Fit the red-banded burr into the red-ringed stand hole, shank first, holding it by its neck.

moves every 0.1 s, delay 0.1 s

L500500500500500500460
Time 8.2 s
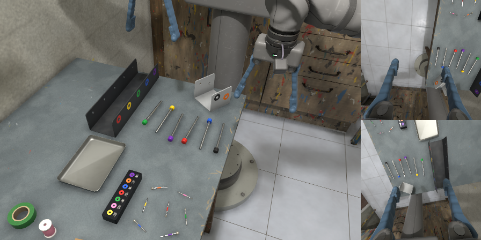C544 R480597435500600500408500540124e412550480 L553621391500600500408500540124e635574396

L497502497499500500460
L492505493499500501460
L483510486497500501500
L474516478495500502460
L465521471493501503460
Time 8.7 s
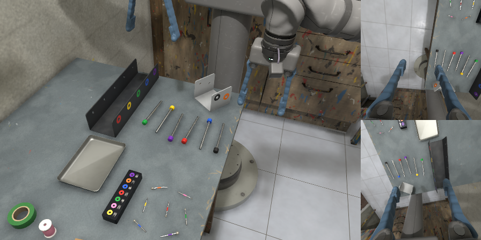C544 R481597435500600500408500540124e412550480 L549624386499600497408500540084e631576395

L460525466493501504460e466530497
L457527464492501504460e463533499
L456527463491500504460e461534501
L455527462491500504460
L455527462491500504460
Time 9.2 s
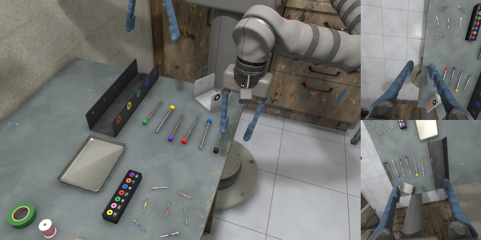C544 R481597435500600500408500540124e413550480 L531635371494599487409500541026e615589394

L455527462491501504474
L456527463490501505500
L456527463490501505500
L456528463490500505500
L455527462490500504500
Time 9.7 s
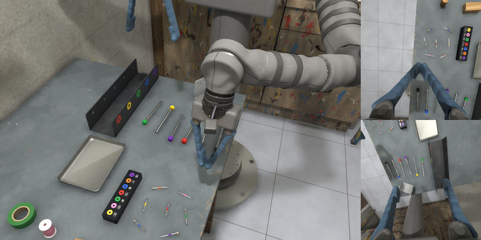C544 R481597435500600500408500540124e413550480 L512647355489596476409500541000e597598396

L455527462490501504500
L457525464490501504500
L459524465491501504500
L466520471492501504500
L474515478494501503500
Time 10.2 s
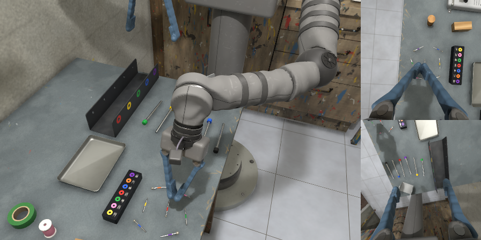C544 R481597435500600500408500540124e413550480 L495657341485593466409501542000e582600399

L484509486495500503500
L492504493497500502500
L497501497
hold
hold
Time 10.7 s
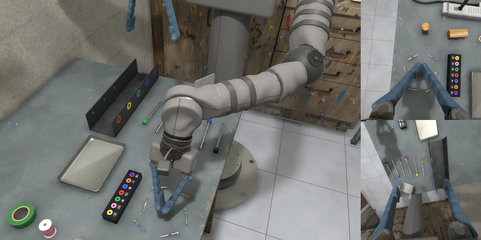C544 R480597435500600500408500540124e412550480 L490660337482591462409500542000e575600401

L500502500
L500511500
L500521500500499500500
L500529500500498500500
L501530500
L501525501
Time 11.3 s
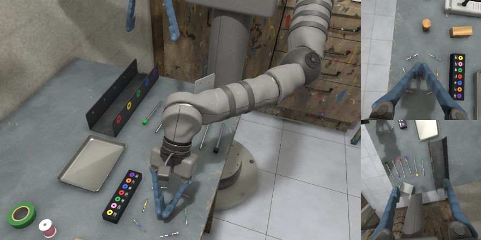C544 R480597435500600500408500540124e412550480 L490667337483591462409500541000e573603403

L502517505
L502509515
L504509527
L506509537
L508508540
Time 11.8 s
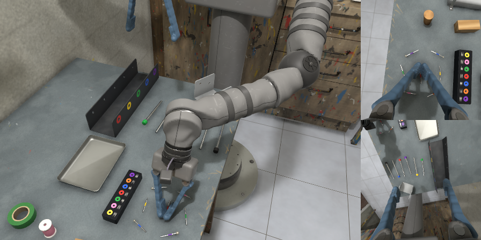C544 R481597435500600500408500540124e412550480 L491671341483590460409500540000e577607404

L508508542e523516505
L510508541
L511508538
L511508531
L509508521
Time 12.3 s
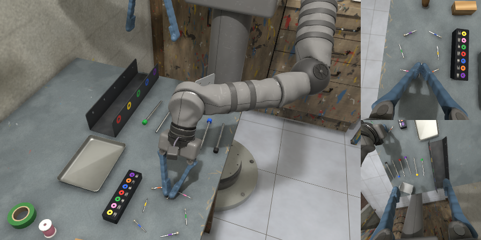C544 R481597435500600500408500540124e412550480 L494671357482590460409500541000e586613406

L505508512
hold
hold
L502504503
L501499500
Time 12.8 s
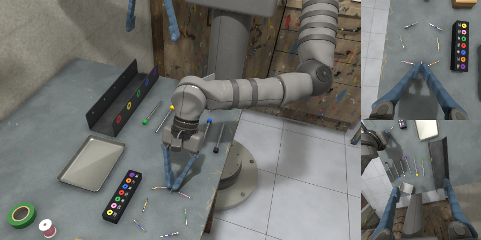C544 R481597435500600500408500540124e412550480 L495671360482590460409500540000e587613407

L497494492
L494488482
L491485475
L491487476
L494492483
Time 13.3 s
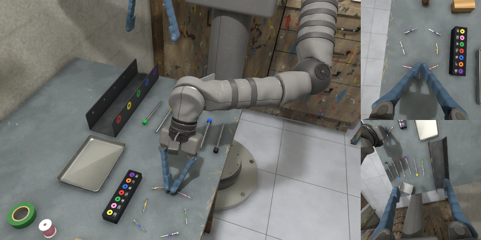C544 R480597435500600500408500540124e412550480 L493667354483591462409500541000e583610405

hold
hold
L500499499
hold
L500501500500499500500
L501506503500496500500
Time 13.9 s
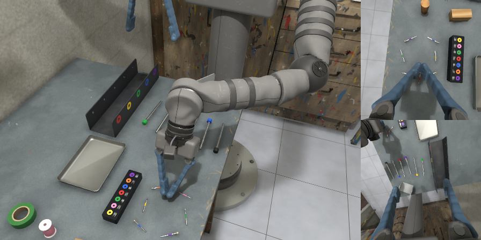C544 R480597435500600500408500540124e412550480 L492666351483591462409500541000e582609404

L501512506500492500500
L501516507500492500500
L501516506500494500500
L503513508
L507509512500498500500
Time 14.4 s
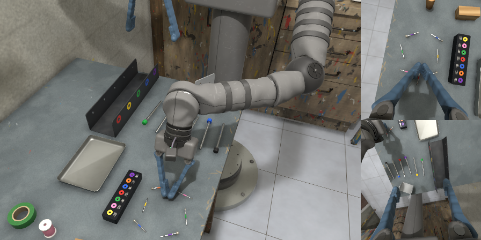C544 R480597435500600500408500540124e412550480 L492670353486591460406500533000e580611406

L512509522e516509503
L516509531
L517509536
L516508538
L516508539
